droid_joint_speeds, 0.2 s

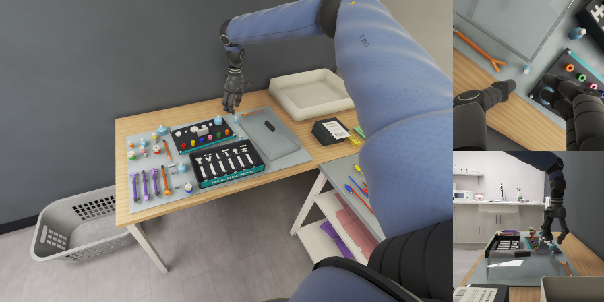R joints 101 32 -126 63 -66 22 -3, 961 -417 113, -1 1 -100, -58 82 1, 43, tips 0 -33 177, 15 33 178, -15 32 178. Torso joints 702. Camera 133 -37 757, 63 -26 -73, -38 -93 0

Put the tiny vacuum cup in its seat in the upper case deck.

[-0.07, 0.09, 0.15, -0.01, -0.08, -0.12, -0.38, 0.71, 0.000, 0.000, 0.000, 0.000, 0.000, 0.000, 0.000, 0.000, 0.000, -0.004]
